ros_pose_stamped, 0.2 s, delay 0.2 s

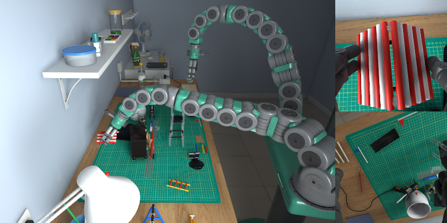R 577 -446 318, 0 0 -100, 12 99 0, 126, tips 0 -75 146, 12 74 147, -12 74 147. L 964 30 119, 59 9 -81, 7 -100 -6, 89, tips 0 57 145, 12 -47 147, -12 -51 146. Camera 504 916 794, 15 -86 -49, -98 -17 1
right_pose: {position: {x: 0.5769, y: -0.4457, z: 0.3185}, orientation: {x: -0.059, y: -0.998, z: 0.000, w: 0.001}}
right_gripper: {position: 0.1261}
right_thumb: {thumb_x: 0.0000, thumb_y: -0.0749, thumb_z: 0.1456}
right_index: {index_x: 0.0115, index_y: 0.0736, index_z: 0.1467}
right_middle: {middle_x: -0.0115, middle_y: 0.0736, middle_z: 0.1467}
left_pose: {position: {x: 0.9640, y: 0.0299, z: 0.1192}, orientation: {x: -0.950, y: -0.024, z: -0.309, w: 0.039}}
left_gripper: {position: 0.0888}
left_thumb: {thumb_x: 0.0000, thumb_y: 0.0568, thumb_z: 0.1450}
left_index: {index_x: 0.0115, index_y: -0.0474, index_z: 0.1468}
left_middle: {middle_x: -0.0115, middle_y: -0.0508, middle_z: 0.1463}

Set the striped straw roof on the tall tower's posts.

right_pose: {position: {x: 0.5770, y: -0.4456, z: 0.3185}, orientation: {x: -0.059, y: -0.998, z: 0.000, w: 0.000}}
left_pose: {position: {x: 0.9297, y: 0.0093, z: 0.1738}, orientation: {x: -0.949, y: 0.050, z: -0.311, w: 0.014}}
left_gripper: {position: 0.0736}
left_thumb: {thumb_x: 0.0000, thumb_y: 0.0544, thumb_z: 0.1452}
left_index: {index_x: 0.0115, index_y: -0.0478, index_z: 0.1468}
left_middle: {middle_x: -0.0115, middle_y: -0.0468, middle_z: 0.1464}
